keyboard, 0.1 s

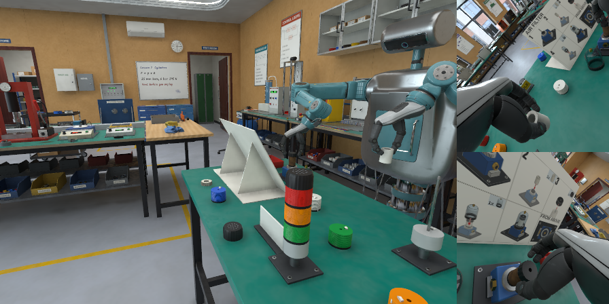R 280 276 1054, 0 100 -1, -90 0 44, 48, tips 15 15 124, 23 78 125, 7 78 125. L 449 173 681, 0 100 0, 100 0 -3, 21, tips 15 -28 124, 21 -62 124, 3 -66 125. Base. Camera 398, 0 25 97, 100 2 0

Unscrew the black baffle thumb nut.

R> e13 x2 thumb 0 3 0 index 0 -3 0 middle 0 -3 0 L> x15
